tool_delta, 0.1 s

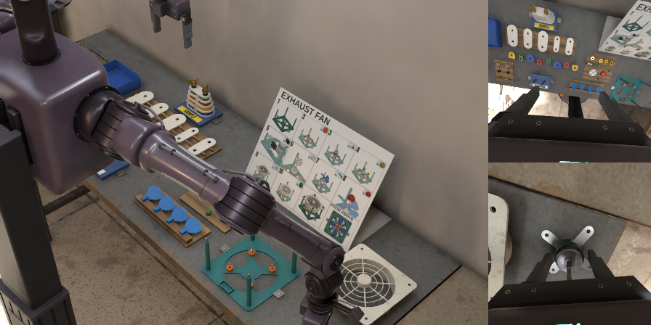R 163 1421 1016, 0 100 0, -46 0 -89, 66. L -202 985 1672, 0 100 0, 73 0 -68, 110. Base. Camera 1452, -1 65 76, 100 1 0

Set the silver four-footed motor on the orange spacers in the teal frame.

R500499499500500499471 L500500500 B500500500
